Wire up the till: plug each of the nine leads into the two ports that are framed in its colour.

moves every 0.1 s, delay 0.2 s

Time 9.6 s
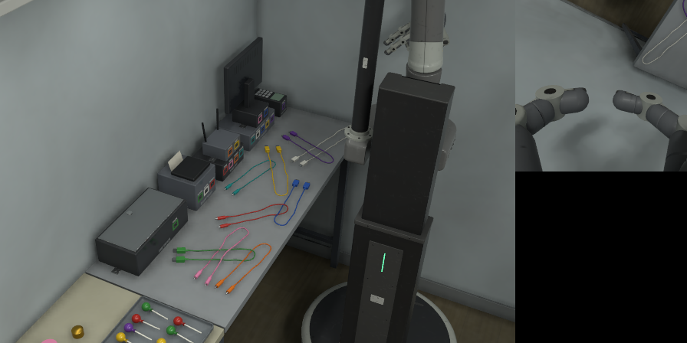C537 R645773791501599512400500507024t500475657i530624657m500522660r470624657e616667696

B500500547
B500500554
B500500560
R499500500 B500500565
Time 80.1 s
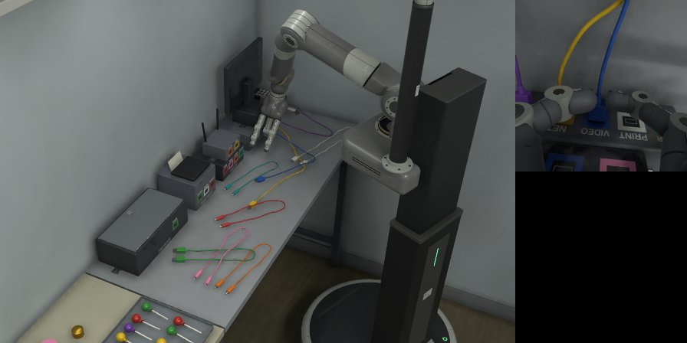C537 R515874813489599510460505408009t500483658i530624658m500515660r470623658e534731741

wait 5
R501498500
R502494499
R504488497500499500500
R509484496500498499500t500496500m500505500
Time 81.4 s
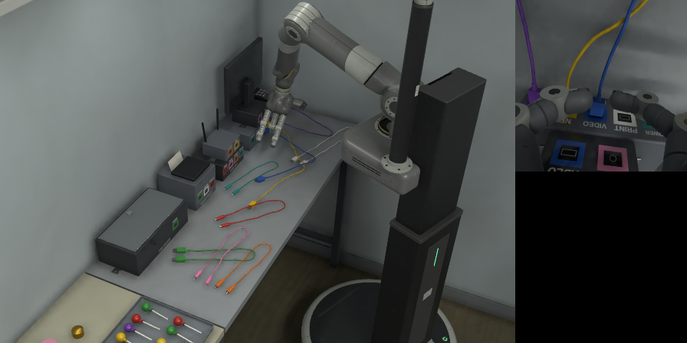C537 R522866810489599508468505405019t500478658i530624657m500520660r470624657e536724740

R552498488496471495500e523485517
R552500487497470496500e522487516
R553504488497470496500e518493514
R550509487498471495500e515498514
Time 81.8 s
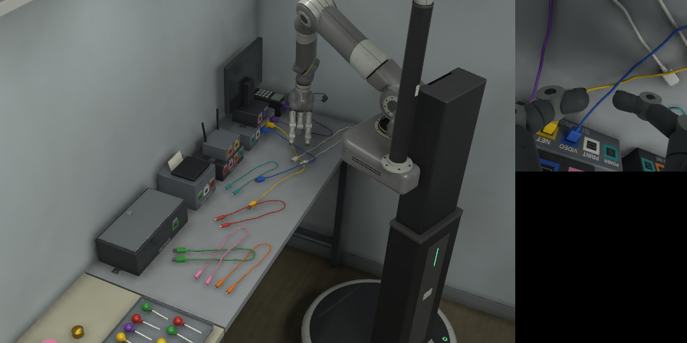C537 R543864805493600500508501400024t500475657i530624657m500522660r470624657e546716746

R545515489499474495500e513502515
R538518491499478495500e510507515
R527517493499484497500e506508512
R516512496500491498500e503507508
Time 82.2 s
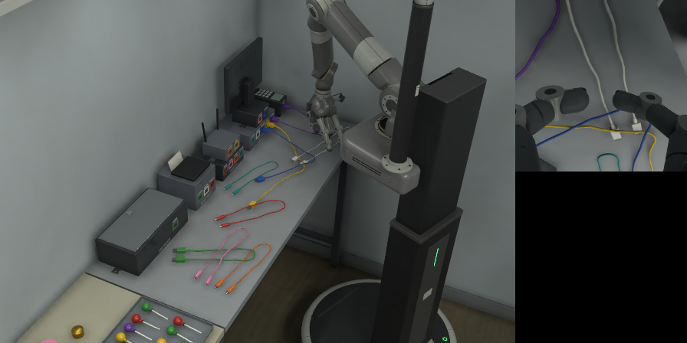C537 R564869800500600496548497412024t500475657i530624657m500522660r470624657e554714753

R508506498500496499500
hold
hold
hold
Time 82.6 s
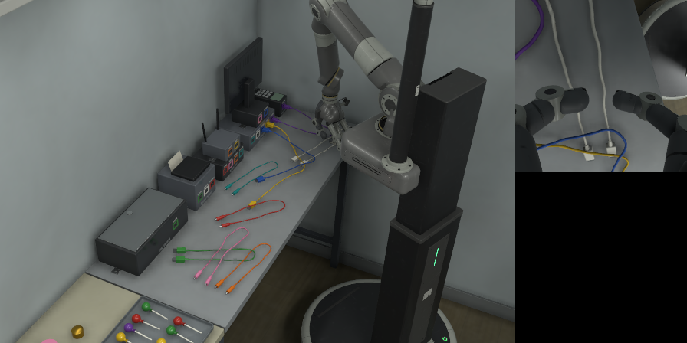C537 R571873798503600496559495419024t500475657i530624657m500522660r470624657e556717757

R500504500t500502500m500499500
R501509499t500504499i500498502m500496498r500498502
R502514498t500502500i500500501m500499500r500501500
R502517498500501499500t500502500i500498502m500497499r500498502
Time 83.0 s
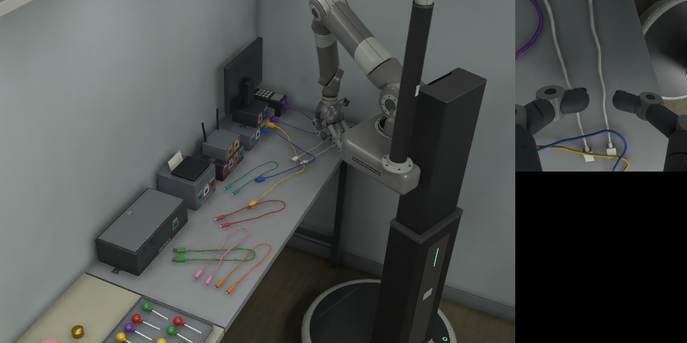C537 R571875798503600496559495419023t500476657i530624657m500522660r470624657e556717757

R501516499t500503499i500493506m500495498r500493506
R500513499t500504498m500494497
R500509500t500499500i500503498m500501501r500503498
R500505500t500501500i500503497m500500501r500503497
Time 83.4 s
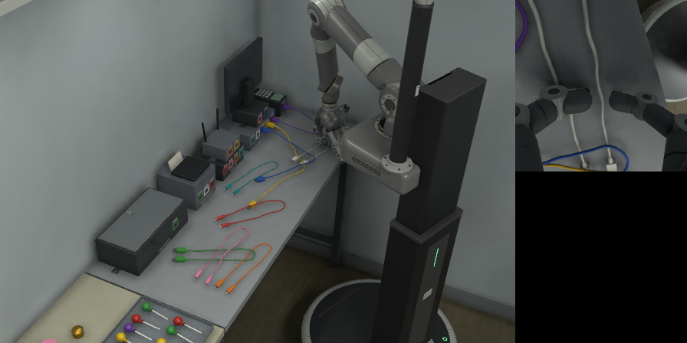C537 R571881797504600495558494419015t500479657i530620661m500517658r470620661e556722760

R500502500t500499501i500505496m500502502r500505496
Rt500501501i500499500m500497500r500499500
Rt500500501i500502498m500501501r500502498
Rt500503501m500498501
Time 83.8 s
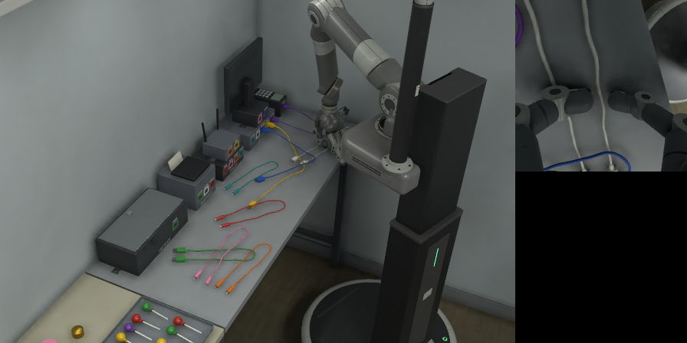C537 R571883797504600496558494419014t500480656i530624658m500517659r470623658e556724762

Rt500504501m500496501
Rt500504501
Rt500504501m500495500
Rt500504501m500495500
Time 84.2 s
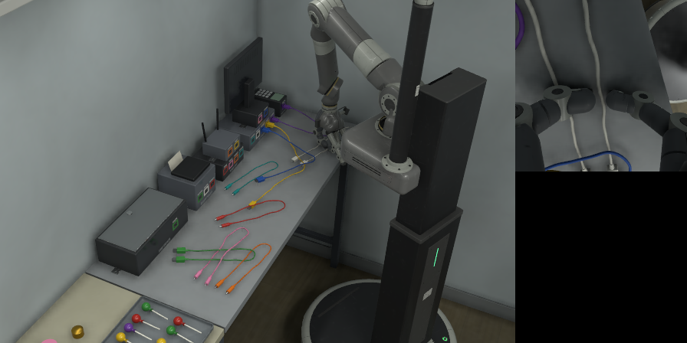C537 R571883798504600496558494419008t500483657i530624657m500514660r470624657e556724762

Rm500495500
Rt500504500m500495500
Rt500504500m500495500
Rt500504500m500495500
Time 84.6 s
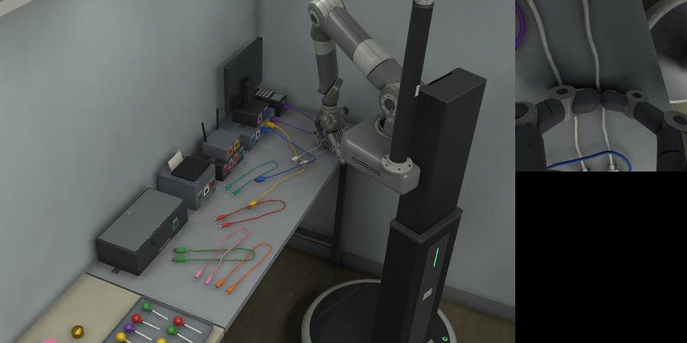C537 R571883798504600496558495419000t500487658i530624657m500509660r470624657e556724762

Rt500504500m500498500
Rt500502499i500499501m500496498r500499501
Rt500504498i500495504m500493496r500495504
Rt500505496i500493506m500490494r500493506
R500499499i500492506r500492506
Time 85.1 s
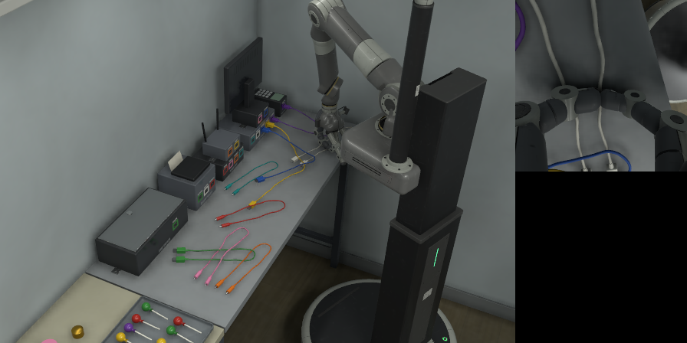C537 R571883798504600496558494419000t500488658i530624657m500507661r470624657e556724761

R500495500t500505497i500492506r500492506
R499491502i500492506r500492506
R498490504i500492505r500492505
R496490505i500492505r500492505
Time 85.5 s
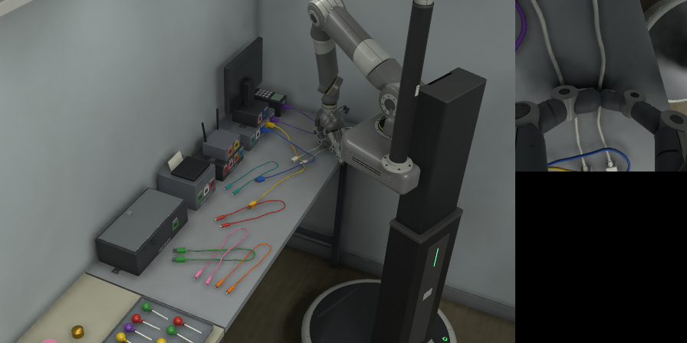C537 R571881798504600496558494419000t500488658i530614665m500507661r470614665e556723761

R496492505i500492505r500492505
R498495503i500492505r500492505
Ri500492504r500492504
Ri500492504r500492504
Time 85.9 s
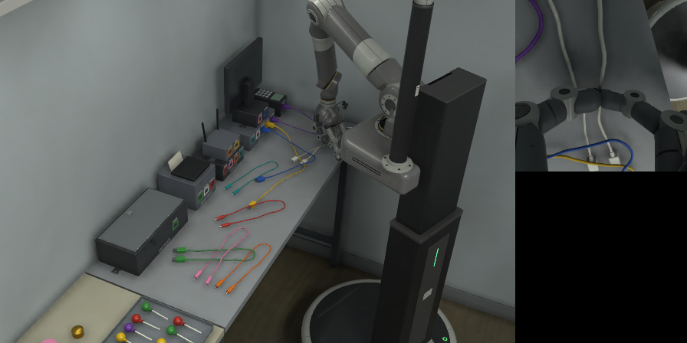C537 R570878799504600496558494419000t500488658i530605671m500507661r470604671e555721759

Ri500494503r500494503
Rm500491495
R500497500t500501498i500506497m500497496r500506497
R501494499t500493499i500519489m500507498r500519489
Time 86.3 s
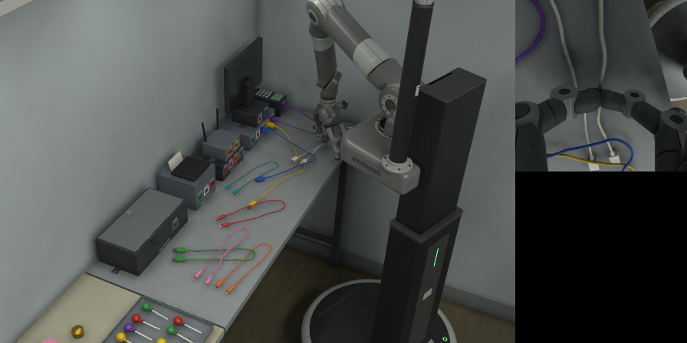C537 R570877800504600496558494419000t500488658i530596676m500507661r470596676e554721758

R502491497t500488500i500520488m500515499r500522487
R503491495500499501500t500488502i500516489m500515501r500519487
R503494495t500492500i500513490r500513490
R504497496i500510492
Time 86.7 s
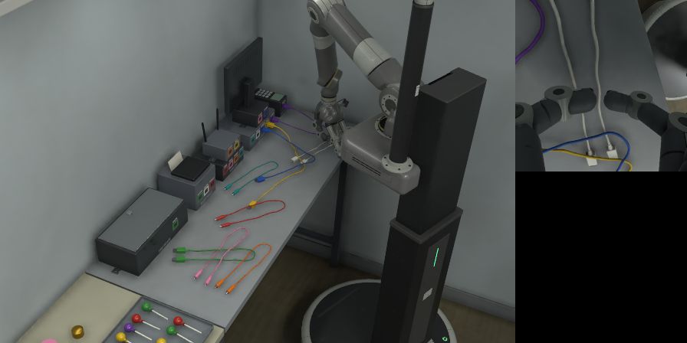C537 R570875799504600496558494419012t500481658i530613666m500516659r470615665e555719757

R502499498i500506495m500501500
hold
hold
hold
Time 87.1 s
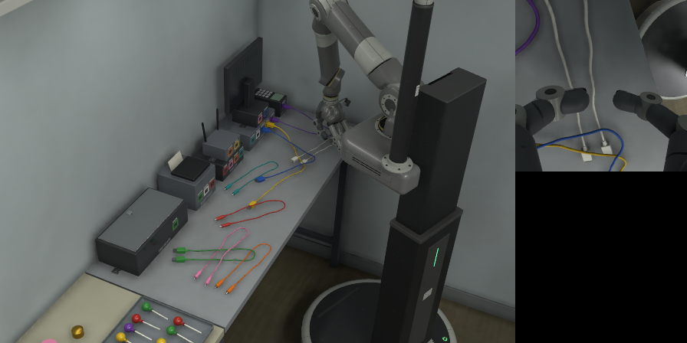C537 R571873797503600496559495419024t500475657i530624657m500523660r470625657e556716757

R499504501t500505501m500496500
R498509502t500502500i500499501m500497499
R497514503501500500500t500504499i500495505m500495498r500497503
R497518504t500499500i500501500m500499500r500500499
R498517502t500501499i500499501m500497499r500499501
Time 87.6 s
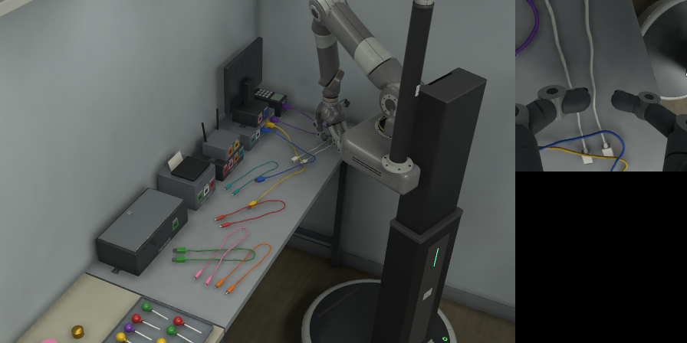C537 R571875798503600496559495419020t500477658i530624657m500520660r470625657e556718758

R498513501t500502501i500502498m500499501r500502498
R499508501t500501500i500501499m500499500r500501500
R500505500t500503499i500499500m500496499r500497502
R500503499t500501500i500502498m500499500r500501499
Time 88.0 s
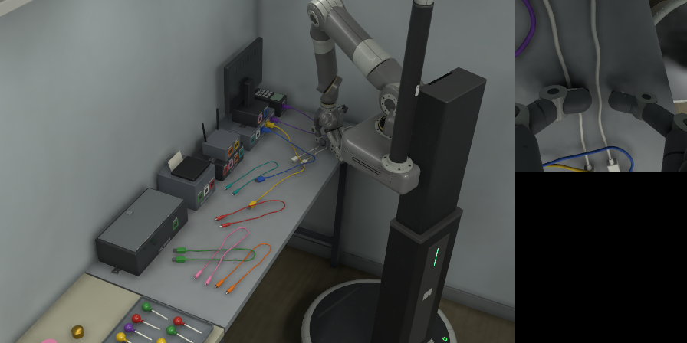C537 R570882799503600496559495419016t500478657i530622659m500517659r470625657e555724761

Rt500502500i500502498m500497499r500499501
R501502499t500501501i500505496m500502501r500502498
Rt500503501i500505495m500497501
Rt500504501m500496501
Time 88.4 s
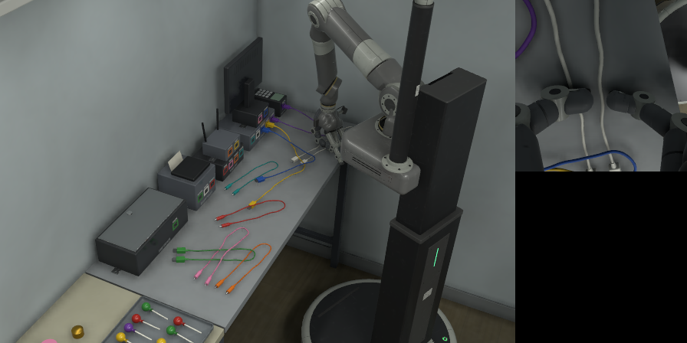C537 R569883799503600497559496419012t500480657i530620662m500515659r470623658e556724762

Rt500504501
Rt500504501m500495500
Rt500504501m500495500
Rm500495500
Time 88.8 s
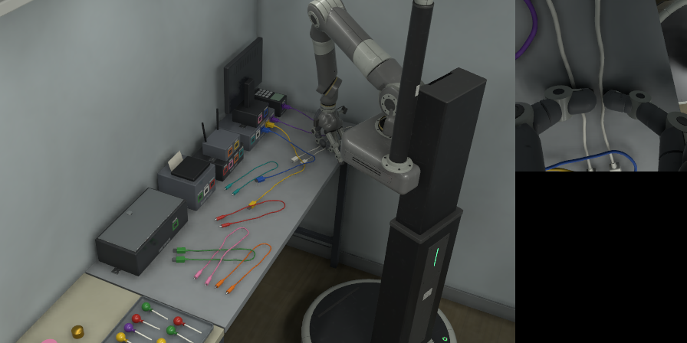C537 R569883799503600497559496419005t500483657i530620662m500512660r470624657e556724762

R501502498t500504501m500495500
R501499498t500504501m500495500
R501495498
R499492500t500502499i500505496m500496498r500499501
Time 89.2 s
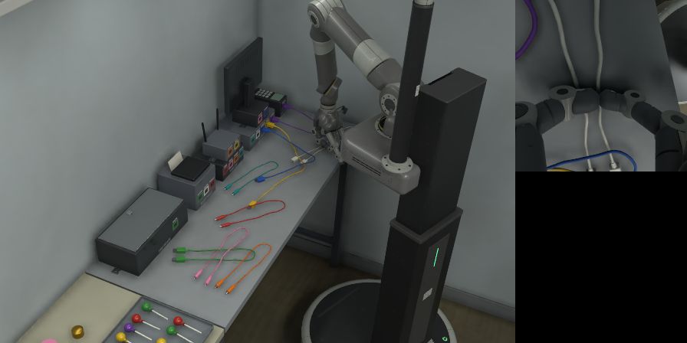C537 R570883799503600497559496419000t500487658i530619662m500507661r470624657e556724762

R498489503t500504497i500502498m500492495r500496504
R497490505t500506496i500497502m500490493r500493506
R496492505i500493506r500492506
R497495503i500494505m500490494r500492506
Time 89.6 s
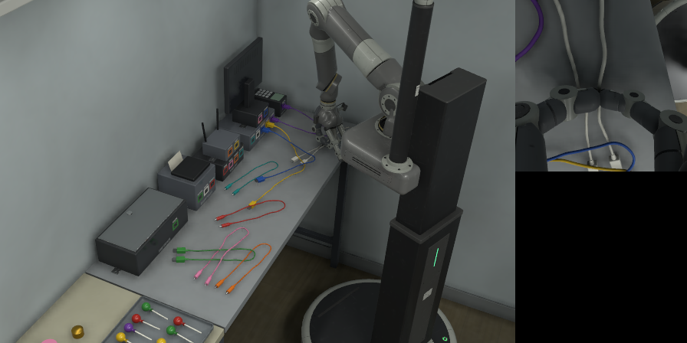C537 R569879800503600497559496419000t500488659i530619662m500506661r470623659e555722760

Ri500496503r500492506
R500500501i500496503r500492505
Rr500492505
Ri500498501r500492505
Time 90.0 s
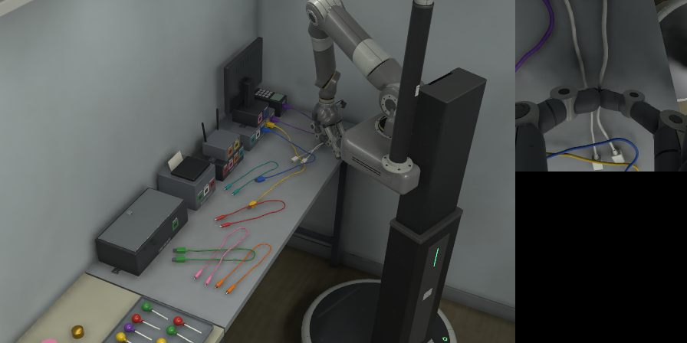C537 R568878801503600497559495419000t500488658i530611669m500506661r470612667e554721758

Rr500492505
R502501502499500499500r500492505
R505503504498500498500i500497502r500493504
R508504508497500498500i500495503
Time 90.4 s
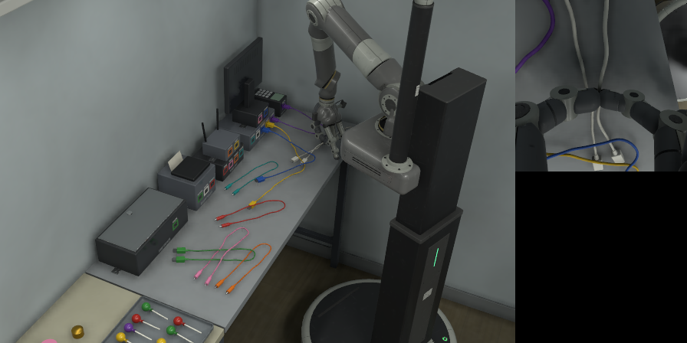C537 R568878801503600496559495419000t500488658i530608670m500506661r470602673e554721759

R512505511496500498500i500496502
R515504514
R516502515i500498501r500499500
R516500516i500496502
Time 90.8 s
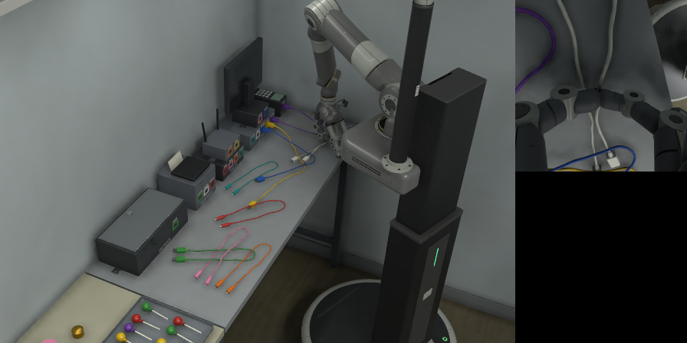C537 R572880805506599491559489420000t500488658i530603673m500506661r470597676e553726760

R516500516r500499500
R516501515r500499500e512504511
R514502513i500497501e512503510
R511501510r500499500
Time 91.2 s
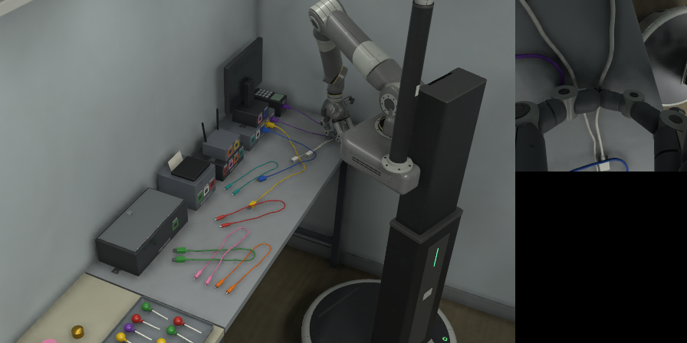C537 R580880812506599491558489420000t500488658i530600674m500506661r470596676e557729765

R507501506t500505497
R503500503t500502498i500507496m500495496r500508496
Rt500497499i500517490m500504498r500517491
Rt500494499i500521486m500509498r500523486
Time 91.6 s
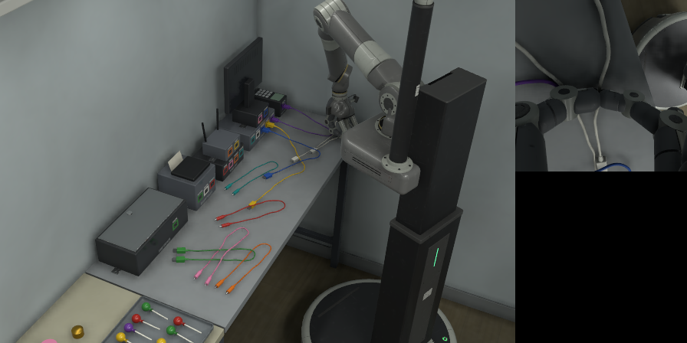C537 R584881815506599491558489420000t500488658i530597675m500506661r470594676e561730768

R500500500t500494500i500516489m500510499r500517489
Ri500512491r500513490
Ri500507494m500503501r500509493
Ri500504496
